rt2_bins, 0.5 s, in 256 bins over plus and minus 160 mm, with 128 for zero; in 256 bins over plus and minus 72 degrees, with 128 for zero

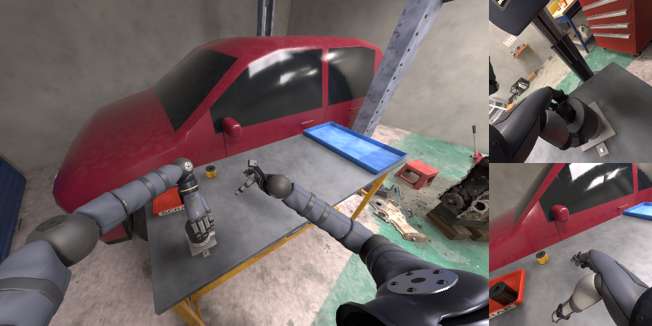R 587 -202 174, 44 56 -70, 79 -62 0, 96, tips 15 -12 123, 21 106 124, 4 106 125, -12 107 122, -28 104 102. L 504 9 101, 0 0 -100, 99 14 0, 68, tips 23 -7 125, 21 -91 125, 3 -89 125, -13 -80 122, -28 -86 109. Base. Camera 132 -34 656, 73 -28 -62, -36 -93 0

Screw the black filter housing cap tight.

0 128 128 128 128 128 128 0 128 128 128 128 128 128 128 128 128 128 128 128 128 128 128 128 128 128 128 128 128 65 141 172 140 126 100 131 124 112 130 128 123 128 128 126 128 128 128 128
